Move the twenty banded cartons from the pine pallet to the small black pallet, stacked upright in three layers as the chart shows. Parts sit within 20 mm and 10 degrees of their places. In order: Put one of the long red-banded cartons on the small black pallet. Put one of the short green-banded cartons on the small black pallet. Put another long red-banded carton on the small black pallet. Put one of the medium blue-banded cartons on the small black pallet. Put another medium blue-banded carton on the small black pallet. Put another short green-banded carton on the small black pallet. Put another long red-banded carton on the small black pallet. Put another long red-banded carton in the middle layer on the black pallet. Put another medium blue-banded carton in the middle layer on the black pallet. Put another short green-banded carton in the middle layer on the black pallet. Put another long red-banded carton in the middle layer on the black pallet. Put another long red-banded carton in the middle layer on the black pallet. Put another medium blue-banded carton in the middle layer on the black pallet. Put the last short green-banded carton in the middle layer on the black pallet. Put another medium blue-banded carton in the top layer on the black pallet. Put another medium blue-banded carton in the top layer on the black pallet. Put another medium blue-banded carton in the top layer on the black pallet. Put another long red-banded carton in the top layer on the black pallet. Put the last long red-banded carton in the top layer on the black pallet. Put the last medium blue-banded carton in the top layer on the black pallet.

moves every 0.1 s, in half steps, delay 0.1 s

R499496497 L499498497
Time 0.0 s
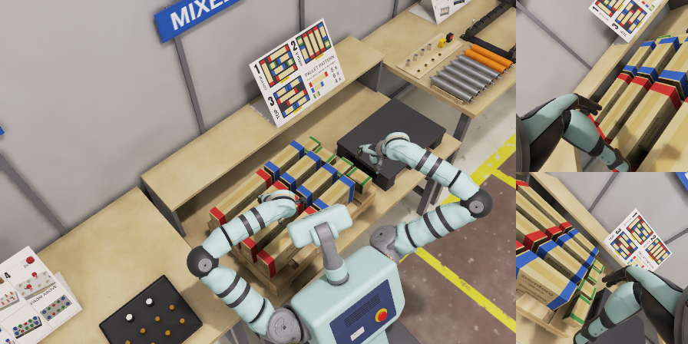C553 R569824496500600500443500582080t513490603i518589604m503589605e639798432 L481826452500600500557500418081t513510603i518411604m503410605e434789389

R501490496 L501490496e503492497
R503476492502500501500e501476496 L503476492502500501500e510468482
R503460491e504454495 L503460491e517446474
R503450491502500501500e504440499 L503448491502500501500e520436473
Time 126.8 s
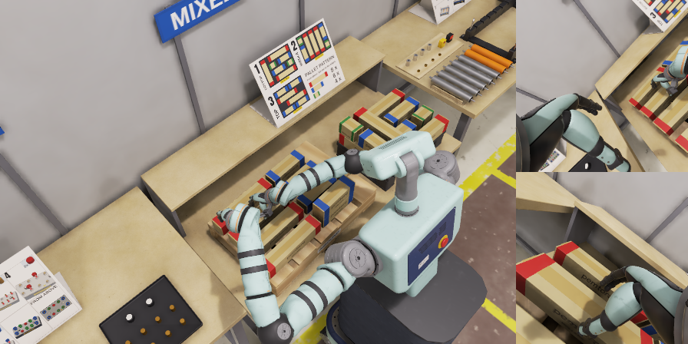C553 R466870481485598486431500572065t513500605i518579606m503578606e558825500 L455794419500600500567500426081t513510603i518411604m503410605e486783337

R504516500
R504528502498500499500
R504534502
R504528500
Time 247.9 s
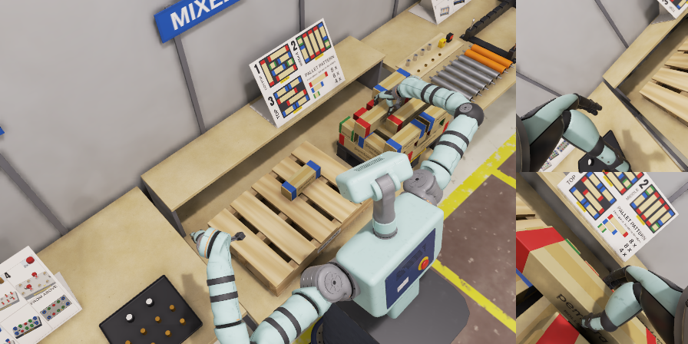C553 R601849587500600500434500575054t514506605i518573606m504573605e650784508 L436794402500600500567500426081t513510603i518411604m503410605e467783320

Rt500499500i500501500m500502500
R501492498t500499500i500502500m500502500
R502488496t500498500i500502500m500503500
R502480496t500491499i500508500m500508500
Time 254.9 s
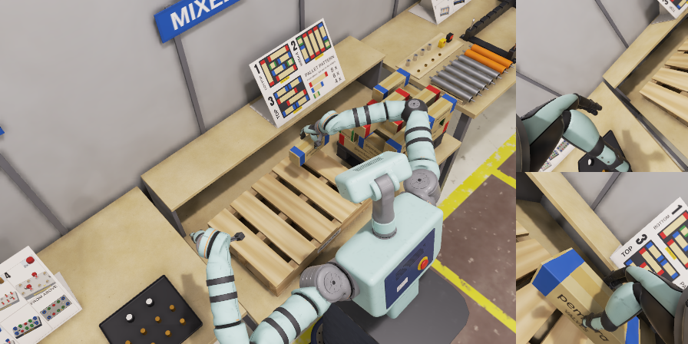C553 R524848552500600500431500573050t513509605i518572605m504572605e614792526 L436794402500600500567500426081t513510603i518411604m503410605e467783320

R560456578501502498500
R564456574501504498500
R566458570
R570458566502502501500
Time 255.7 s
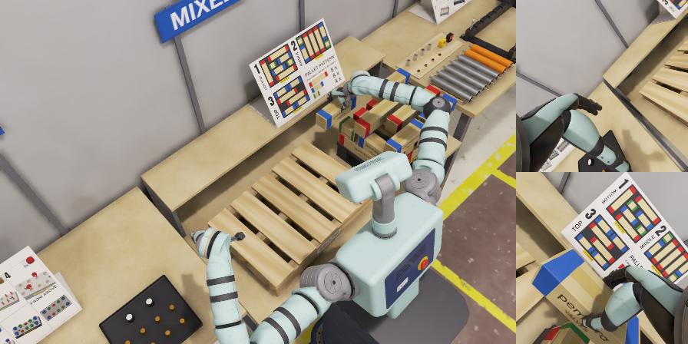C553 R558830584500600500434500575050t513509605i518572605m504572605e630786520 L436794402500600500567500426081t513510603i518411604m503410605e467783319

R586458547
R584466541
R576478535
R556494523
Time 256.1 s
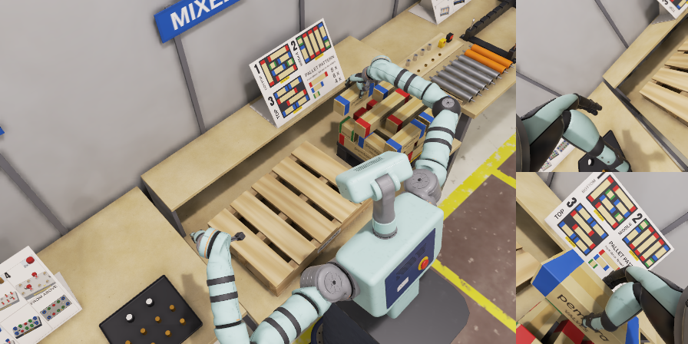C553 R574825592500600500434500575050t513509605i518572605m504572605e636785518 L436794402500600500567500426081t513510603i518411604m503410605e467783319

R532508511501502498500
R514504503
hold
hold
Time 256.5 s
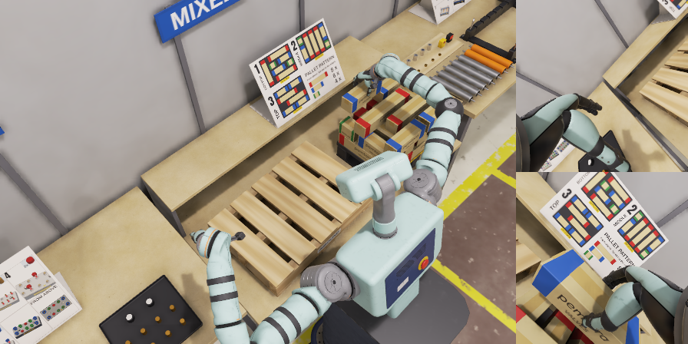C553 R578827594501600500435500576050t513509605i518572605m504572605e637785517 L436794402500600500567500426081t513510603i518411604m503410605e467783320

hold
hold
R500496496
R498496495
hold
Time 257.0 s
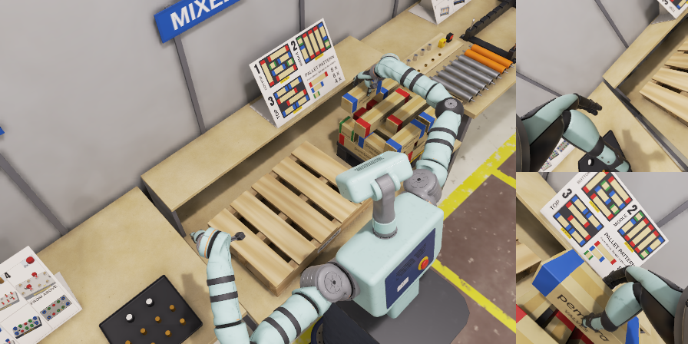C553 R578827593501600500435500576050t513509605i518572605m504572605e637785517 L436794402500600500567500426081t513510603i518411604m503410605e467783319

hold
hold
R501508498499500502500
R501524498
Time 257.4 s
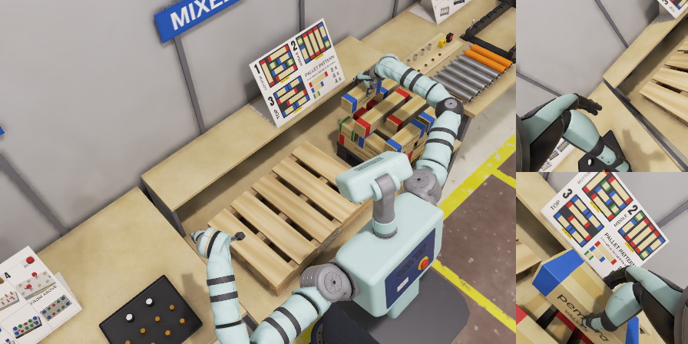C553 R578829593500600499435500576050t513509605i518572605m504572605e637786517 L436794402500600500567500426081t513510603i518411604m503410605e467783319

R501544498
R503562499
R501566498
R502560496
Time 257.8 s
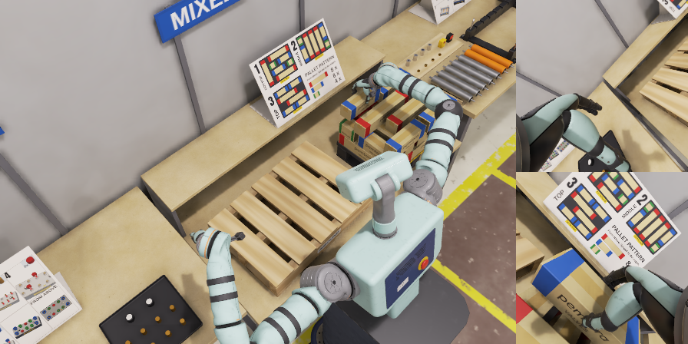C553 R578841594500600499435500576050t513509605i518572605m504572605e637789518 L436794402500600500567500426081t513510603i518411604m503410605e467783319

R502544496
R502526496
R500508496
hold
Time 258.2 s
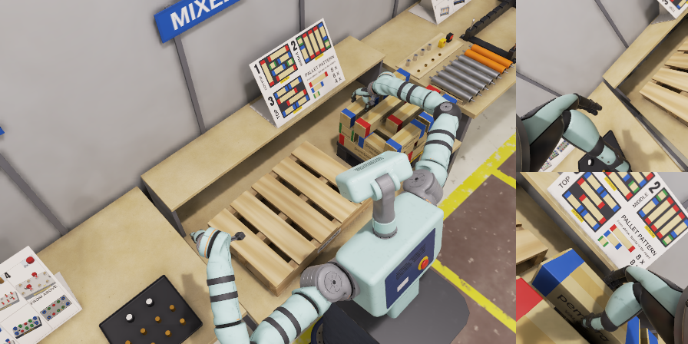C553 R578849593500600500435500576050t513509605i518572605m504572605e637792518 L436794402500600500567500426081t513510603i518411604m503410605e467783319

R501496498
hold
R501498498t503534492i499479497m500487498
R501496498t501512499i500493500m500495500
Rt500499500i500501500m500501500
R501494498t500499500i500501500m500501500
Rt500499500i500502500m500502500
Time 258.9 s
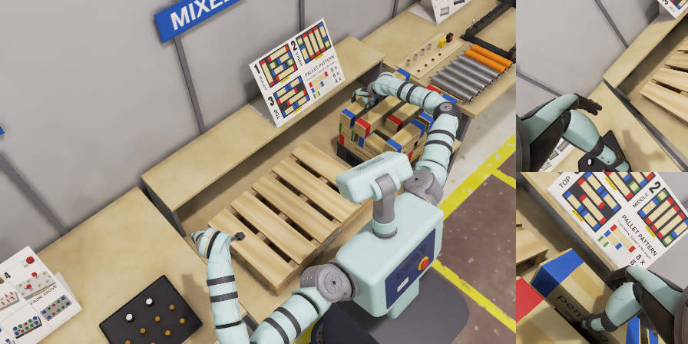C553 R578849593500600499435500576054t513506605i519573605m504574605e637792519 L436794402500600500567500426081t513510603i518411604m503410605e467783320

R501492498t500499500i500502500m500502500
R501488498t500496499i500505500m500505500
R502480496t500490499i499509500m500509500
R502470496t500493500i499506500m500506500
